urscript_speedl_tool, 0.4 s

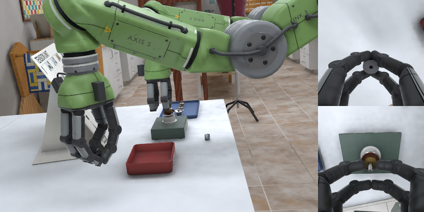R -21 286 1117, 0 100 0, -13 0 -99, 14, tips 18 -15 131, 18 15 130, -18 6 129, -18 -6 130. L -139 245 690, 0 100 0, 71 0 71, 0, tips 19 6 146, 18 -7 146, -18 -6 146, -18 6 146. Base. Camera 1262, -2 24 97, 99 10 0

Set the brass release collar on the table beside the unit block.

speedl(in_tool([0.002, -0.001, -0.035, 0.00, 0.00, 0.00]), a=5) # right
rq_move(255) # right
set_thumb([0.000, -0.001, 0.003]) # right
set_index([0.000, 0.003, 0.004]) # right
set_middle([0.000, 0.004, 0.005]) # right
set_ring([0.000, -0.004, 0.005]) # right
speedl(in_tool([0.000, 0.000, 0.000, 0.00, 0.00, 0.00]), a=5) # left
rq_move(254) # left
set_thumb([0.000, 0.000, 0.000]) # left
set_index([0.000, 0.000, 0.000]) # left
set_middle([0.000, 0.000, 0.000]) # left
set_ring([0.000, 0.000, 0.000]) # left
set_base([0.000, 0.000, 0.000])
